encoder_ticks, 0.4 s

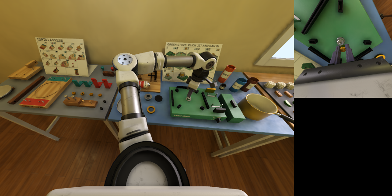R joints -19 104 91 102 76 86 44, 666 -270 108, 0 0 -100, -81 58 0, 17. Torso joints 640. Base. Head 0 50. Camera 247 0 567, 64 0 -77, 0 -100 0
1830,3235,3085,3204,2912,3026,2548,17,640,0,0,2048,2049,2616

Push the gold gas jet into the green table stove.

1843,3225,3098,3194,2928,3013,2540,0,640,0,0,2048,2049,2616
